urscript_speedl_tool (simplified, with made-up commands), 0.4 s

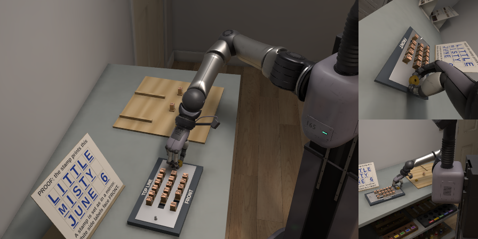R -1 897 961, 1 100 0, -59 1 -81, 19, tips 13 25 104, 21 56 105, 6 56 105, -8 36 47. Base. Camera 935, 0 61 80, 100 0 0

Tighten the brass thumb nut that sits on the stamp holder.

speedl(in_tool([0.006, 0.001, -0.002, 0.00, 0.01, 1.86]), a=5)
rq_move(244)
set_thumb([0.000, 0.000, 0.000])
set_index([0.000, 0.000, 0.000])
set_middle([0.000, 0.000, 0.000])
set_ring([0.000, 0.000, 0.000])
set_base([0.000, 0.000, 0.000])
